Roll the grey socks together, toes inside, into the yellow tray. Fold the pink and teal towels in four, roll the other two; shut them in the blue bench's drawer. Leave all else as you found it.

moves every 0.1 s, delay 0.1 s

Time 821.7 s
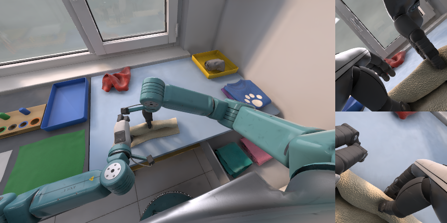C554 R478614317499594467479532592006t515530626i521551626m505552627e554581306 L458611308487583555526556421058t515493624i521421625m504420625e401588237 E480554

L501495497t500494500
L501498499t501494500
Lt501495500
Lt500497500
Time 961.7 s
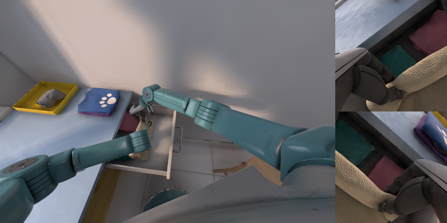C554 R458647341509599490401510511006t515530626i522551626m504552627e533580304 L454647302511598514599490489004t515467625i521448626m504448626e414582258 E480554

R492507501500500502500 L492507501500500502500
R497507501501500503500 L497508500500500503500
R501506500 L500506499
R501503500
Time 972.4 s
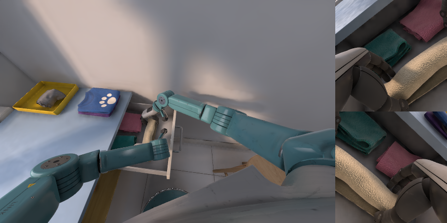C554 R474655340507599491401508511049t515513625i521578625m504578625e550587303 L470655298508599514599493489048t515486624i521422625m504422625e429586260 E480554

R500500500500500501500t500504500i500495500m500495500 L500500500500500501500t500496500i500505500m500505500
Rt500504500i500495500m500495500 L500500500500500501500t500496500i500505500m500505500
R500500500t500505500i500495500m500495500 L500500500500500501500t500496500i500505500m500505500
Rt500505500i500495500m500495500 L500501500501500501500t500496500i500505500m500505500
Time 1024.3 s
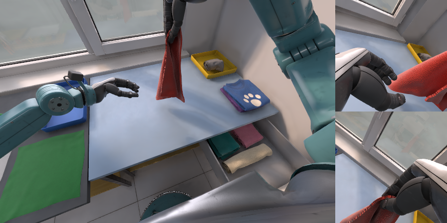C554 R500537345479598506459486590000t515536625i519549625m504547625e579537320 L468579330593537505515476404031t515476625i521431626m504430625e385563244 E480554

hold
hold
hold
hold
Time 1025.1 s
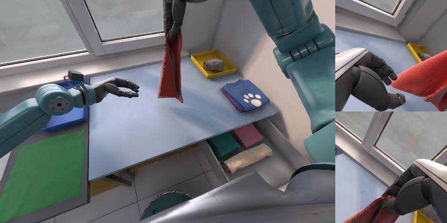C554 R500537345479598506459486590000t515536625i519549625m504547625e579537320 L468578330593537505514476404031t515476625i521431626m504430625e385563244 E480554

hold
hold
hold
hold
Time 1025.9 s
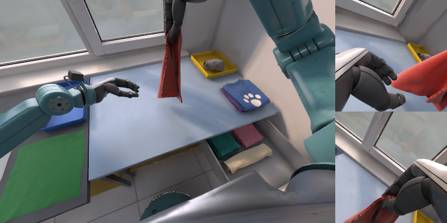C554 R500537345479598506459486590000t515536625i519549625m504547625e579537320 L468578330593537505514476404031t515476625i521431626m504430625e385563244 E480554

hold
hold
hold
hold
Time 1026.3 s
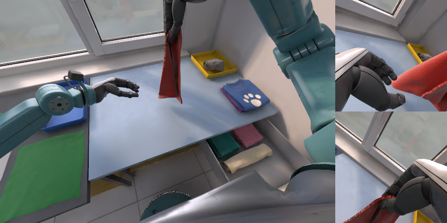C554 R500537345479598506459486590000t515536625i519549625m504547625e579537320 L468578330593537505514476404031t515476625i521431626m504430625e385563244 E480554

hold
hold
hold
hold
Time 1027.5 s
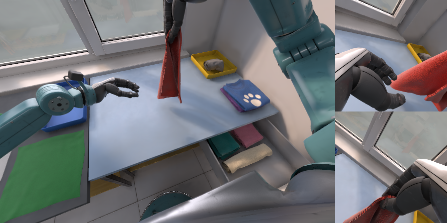C554 R500537345479598506459486590000t515536625i519549625m504547625e579537320 L468579330593537505514476404031t515476625i521431626m504430625e385563244 E480554

hold
hold
hold
hold
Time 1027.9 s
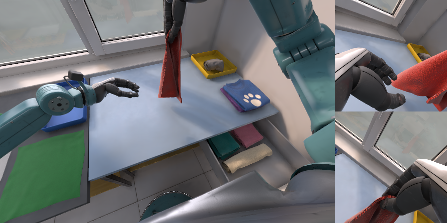C554 R500537345479598506459486590000t515536625i519549625m504547625e579537320 L468578330593537505514476404031t515476625i521431626m504430625e385563244 E480554

hold
hold
hold
hold
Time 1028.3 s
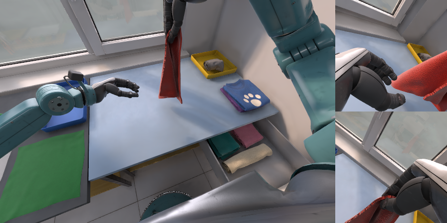C554 R500537345479598506459486590000t515536625i519549625m504547625e579537320 L468578330593537505514476404031t515476625i521431626m504430625e385563244 E480554

hold
hold
hold
hold
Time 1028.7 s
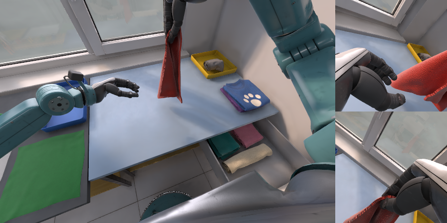C554 R500537345479598506459486590000t515536625i519549625m504547625e579537320 L468578330593537505514476404031t515476625i521431626m504430625e385563244 E480554

hold
hold
hold
hold
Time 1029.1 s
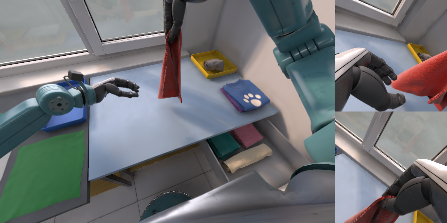C554 R500537345479598506459486590000t515536625i519549625m504547625e579537320 L468578330593537505514476404031t515476625i521431626m504430625e385563244 E480554

hold
hold
hold
hold
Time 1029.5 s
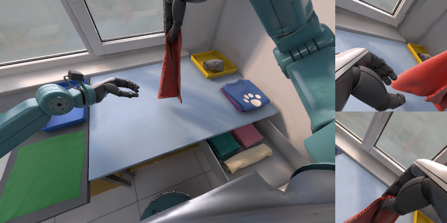C554 R500537345479598506459486590000t515536625i519549625m504547625e579537320 L468578330593537505514476404031t515476625i521431626m504430625e385563244 E480554

hold
hold
hold
hold
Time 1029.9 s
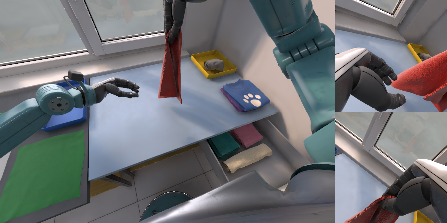C554 R500537345479598506459486590000t515536625i519549625m504547625e579537320 L468578330593537505514476404031t515476625i521431626m504430625e385563244 E480554

hold
hold
hold
hold
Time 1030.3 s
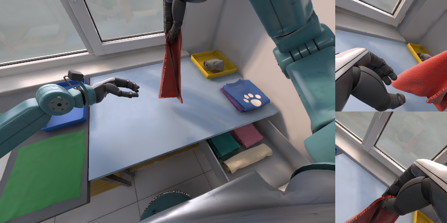C554 R500537345479598506459486590000t515536625i519549625m504547625e579537320 L468578330593537505514476404031t515476625i521431626m504430625e385563244 E480554

hold
hold
hold
hold
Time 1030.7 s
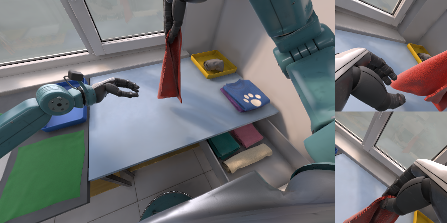C554 R500537345479598506459486590000t515536625i519549625m504547625e579537320 L468579330593537505514476404031t515476625i521431626m504430625e385563244 E480554

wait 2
L504498500501501499500t500501500i500499500m500499500
L508496499502501497500
L513494499503501496500
L517492499504501495500
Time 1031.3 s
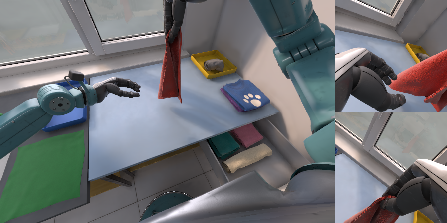C554 R500537345479598506459486590000t515536625i519549625m504547625e579537320 L470578330594535504513477404032t515477624i521430626m504430625e386564245 E480554

L519491498505502494500
L520491498505502494500
L520492499505501495500
L520494499504501495500
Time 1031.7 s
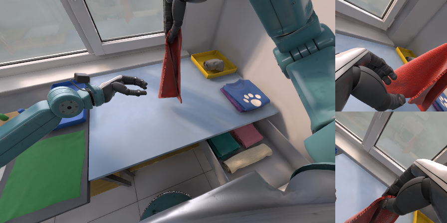C554 R500537345479598506459486590000t515536625i519549625m504547625e579537320 L477574329596527504509482402032t515477624i521430626m504429625e389567246 E480554

L520498500
L521502501
L521504501
L521505501
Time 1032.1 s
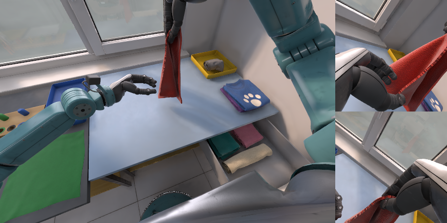C554 R500537345479598506459486590000t515536625i519549625m504547625e579537320 L486572329597523504508486401032t515477624i521430626m504429625e394571249 E480554

L517504501
L512503500
L506502500
hold
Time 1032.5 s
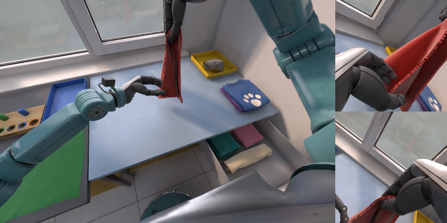C554 R500537345479598506459486590000t515536625i519549625m504547625e579537320 L493574330597523504508485401032t515477625i521430626m504429625e399575252 E480554

hold
hold
hold
Lt500496500i500504500m500504500
Lt500494500i500506500m500505500
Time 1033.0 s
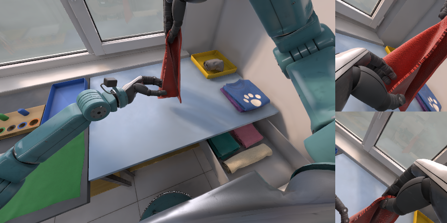C554 R500537345479598506459486590000t515536625i519549625m504547625e579537320 L494574330597523504508485401032t515477625i521430626m504429625e400575252 E480554

Lm500505500
Lt500495500i500506500m500505500
Lt500496500i500506500m500505500
Lt500496500i500506500m500505500
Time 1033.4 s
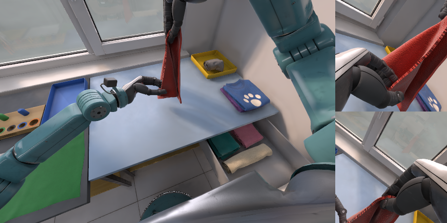C554 R500537345479598506459486590000t515536625i519549625m504547625e579537320 L494574330597523504508485401019t515470625i521437626m504436625e400575252 E480554

Lt500495500i500506500m500505500
Lt500495500i500506500m500505500
Lt500495500i500506500m500505500
Lt500495500i500507500m500506500
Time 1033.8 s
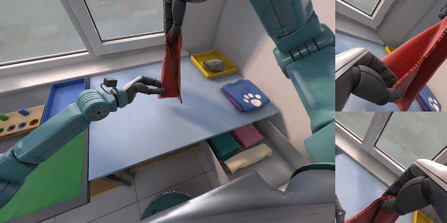C554 R500537345479598506459486590000t515536625i519549625m504547625e579537320 L494574330597523504508485401006t515465625i521445626m504442626e400575252 E480554

Lt500495500i500507499m500506500
Lt500493499i500507498m500506499
Lt500494499m500506499
Lt500492498m500502499
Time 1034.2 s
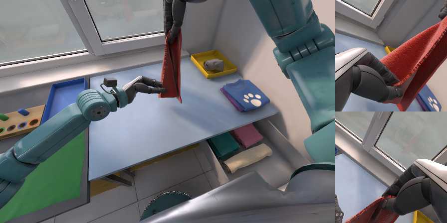C554 R500537345479598506459486590000t515536625i519549625m504547625e579537320 L494574330597523504508485401001t515464626i522447626m504448626e400575252 E480554

Lt501486496i499510497m501503498
Lt501480493i498514495m501505497
Lt502479492i498515494
L501500500
hold
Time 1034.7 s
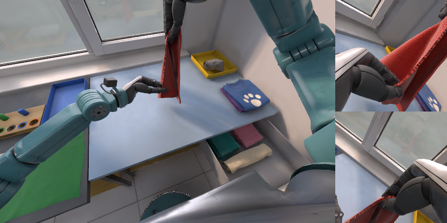C554 R500537345479598506459486590000t515536625i519549625m504547625e579537320 L494574330597523504508485401000t515463626i522448626m504450625e400575252 E480554

Lt501479492m500506497
hold
hold
L501500500
hold
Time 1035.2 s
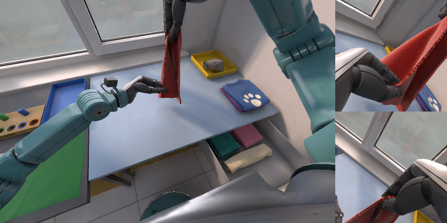C554 R500537345479598506459486590000t515536625i519549625m504547625e579537320 L494574330597523504508485401000t515463625i523449626m504450625e400575252 E480554

hold
L500501500
hold
hold
hold
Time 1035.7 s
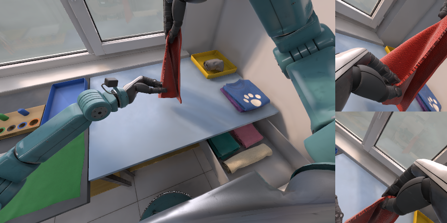C554 R500537345479598506459486590000t515536625i519549625m504547625e579537320 L494575330597523504508485401000t515463625i523449626m504450625e400575252 E480554

hold
hold
R501501497 L493497494501499507500
R503503494 L486493489501498514500e485485498
R503504493500500499500 L482491488500498517500
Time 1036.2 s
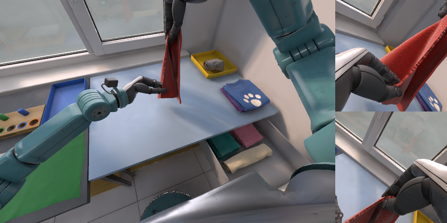C554 R500537344479598506459486590000t515536625i519549625m504547625e580537319 L493574329596526505509486401000t515463625i523449626m504450625e399575251 E480554

R503505493 L482491489500498517500t502479493
R502507493500500499500 L482491489500498517500
R502507492501500499500 L483490489500497518500
R502507491 L484490489500497518500
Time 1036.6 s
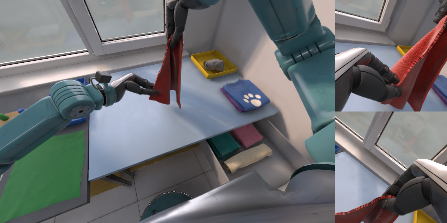C554 R501539341480598506459486590000t515536625i519549625m504547625e581538319 L485571324587549508515490402000t515462625i524449626m504450625e393566251 E480554

R502507491500500499500 L485489490500498517500
R501507491500500499500 L485489490500498517500
R500508491 L486489490500498518500
R500509490500500499500 L487489490500498518500
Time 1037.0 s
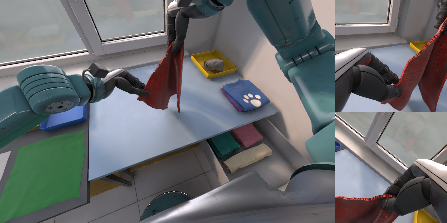C554 R502542337481598507459486590000t515536625i519549625m504547625e582539319 L478568320571569512521495402000t515462625i524449626m504450625e389557253 E480554

R500509490 L487489491500498517500
R500509490500501499500 L487488491500498517500
R499509490501501499500 L488488491500498517500
R498509490501500499500 L489488492500498518500e504471510
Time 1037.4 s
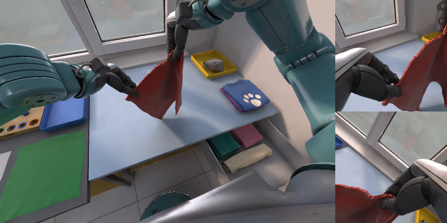C554 R502546333482598507459486590000t515536625i519549625m504547625e582540318 L471564316551585514525501403000t515462625i524449626m504450625e389547257 E480554

R498510489 L489488492500497518500e506470510
R498511489500500499500e499500500 L489487492499497518500
R497510489e500495500 L490487493499498517500
R496510489500500499500e500492500 L491487493500498517500
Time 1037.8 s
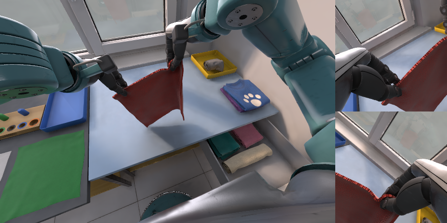C554 R501550329483598508459485590000t515536625i519549625m504547625e582542318 L465559312527595516528508404000t515462625i524449626m504450625e391535261 E480554

R496510489500500499500e498496501 L492488494500498516500i496514494
R498506492e497499501 L495493496500499511500
R499503497
hold
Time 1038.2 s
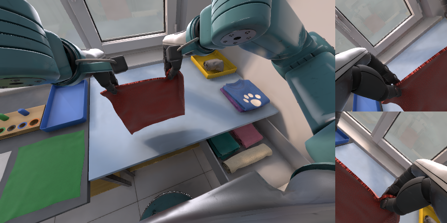C554 R500554325484598509459485590000t515536625i519549625m504547625e581540319 L461554310506599516528514405000t514462625i521448626m504450625e395526264 E480554

hold
hold
hold
hold
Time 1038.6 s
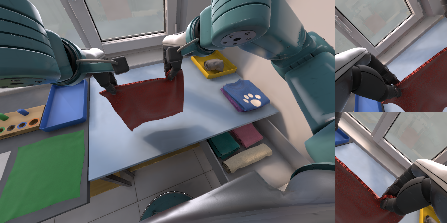C554 R499554324484598509459486590000t515536625i519549625m504547625e581540319 L461554310506599516528514405000t513462625i521448626m504450625e395526264 E480554

hold
hold
hold
hold
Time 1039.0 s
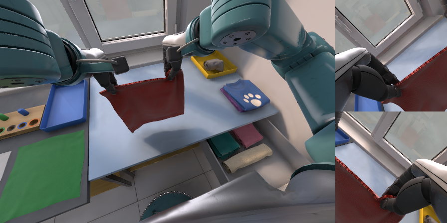C554 R499554324484598509459486590000t515536625i519549625m504547625e581540319 L461554310506599516528514405000t513462625i521448626m504450625e395526264 E480554

hold
hold
hold
hold
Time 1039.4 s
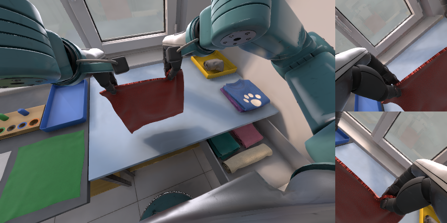C554 R499554324484598509459486590000t515536625i519549625m504547625e581540319 L461554310506599516528514405000t513462625i521448626m504450625e395526264 E480554

hold
hold
hold
hold
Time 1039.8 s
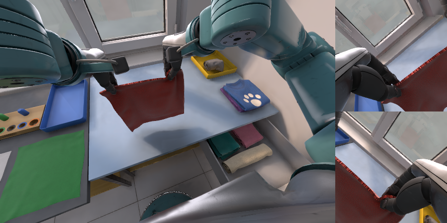C554 R499554324484598509459486590000t515536625i519549625m504547625e581540319 L461554310506599516528514405000t513462625i521448626m504450625e395526264 E480554

hold
hold
hold
hold
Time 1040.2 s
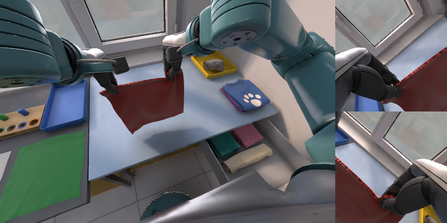C554 R499554324484598509459486590000t515536625i519549625m504547625e581540319 L461554310506599516528514405000t513462625i521448626m504450625e395526264 E480554

hold
hold
hold
hold
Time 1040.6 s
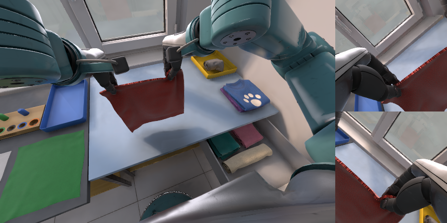C554 R499554324484598509459486590000t515536625i519549625m504547625e581540319 L461554310506599516528514405000t513462625i521448626m504450625e395526264 E480554

R501505499497501501500 L500505498497499500500e500495499
R502512497494501503500 L500512496495499500500e500491498
R502520497491501505500 L500520497493499500500
R501526499489502506500 L499526500492498500500
